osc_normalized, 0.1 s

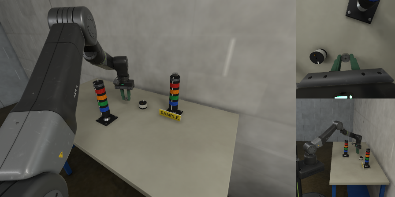R 737 -125 61, 0 0 -100, 32 95 0, 26. Camera -37 -194 481, 87 -8 -49, -11 -99 -4

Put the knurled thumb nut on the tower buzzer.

[-0.038, 0.033, 0.130, -0.001, -0.007, 0.029, 1.00]
